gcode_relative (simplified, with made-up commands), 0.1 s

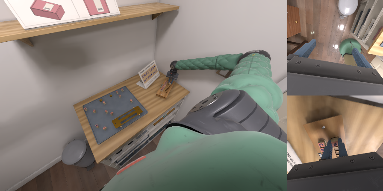R 568 -781 56, -1 0 -100, -92 -39 1, 18. L 522 505 285, 0 0 -100, 0 -100 0, 110. Base. Head -38 49. Camera 119 -50 784, 51 -40 -76, -62 -78 0

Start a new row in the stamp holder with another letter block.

T1 G91 G1 X-0.6 Y0.5 Z-1.9 A0.0 B0.0 C0.0 S8.8
